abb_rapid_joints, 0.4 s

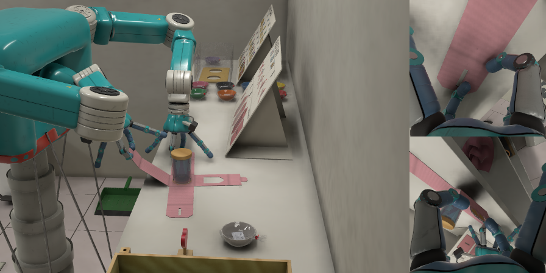R joints 82 18 -83 127 53 -96 19, 301 8 79, 40 11 -91, -26 97 0, 34, tips 0 -24 111, 96 0 108, 0 24 111, -96 0 108. L joints 69 57 -84 119 -105 65 -13, 370 173 5, 0 -17 -99, -2 -99 17, 34, tips 0 24 111, 97 0 108, 0 -24 111, -92 0 112. Torso joints 399. Base. Camera 783 -1139 640, -23 89 -39, 97 24 -1
T_ROB_R: MoveAbsJ [81.9,18.0,-83.1,127.0,52.6,-96.0,19.3], vmax, fine, tool0;
T_ROB_R: g_MoveTo 34.4;
T_ROB_R: Set_thumb [0.0,-23.8,110.8];
T_ROB_R: Set_index [96.4,0.0,108.3];
T_ROB_R: Set_middle [0.0,24.0,111.1];
T_ROB_R: Set_ring [-96.5,0.0,108.4];
T_ROB_L: MoveAbsJ [68.7,56.5,-83.7,119.0,-104.5,64.6,-13.3], vmax, fine, tool0;
T_ROB_L: g_MoveTo 34.3;
T_ROB_L: Set_thumb [0.0,23.6,111.4];
T_ROB_L: Set_index [96.5,0.0,108.2];
T_ROB_L: Set_middle [0.0,-24.2,111.3];
T_ROB_L: Set_ring [-92.1,0.0,112.1];
Set_torso [399.1];
Set_base [0.0,0.0,0.0];

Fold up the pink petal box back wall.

T_ROB_R: MoveAbsJ [81.9,17.9,-83.1,126.9,52.7,-96.0,19.3], vmax, fine, tool0;
T_ROB_R: g_MoveTo 24.5;
T_ROB_R: Set_thumb [0.0,-19.8,110.8];
T_ROB_R: Set_index [95.9,0.0,108.7];
T_ROB_R: Set_middle [0.0,19.0,111.1];
T_ROB_R: Set_ring [-96.4,0.0,108.4];
T_ROB_L: MoveAbsJ [68.6,56.5,-83.7,118.9,-104.5,64.5,-13.4], vmax, fine, tool0;
T_ROB_L: g_MoveTo 34.7;
T_ROB_L: Set_thumb [0.0,23.8,110.6];
T_ROB_L: Set_index [95.9,0.0,108.3];
T_ROB_L: Set_middle [0.0,-24.2,112.3];
T_ROB_L: Set_ring [-96.0,0.0,108.2];
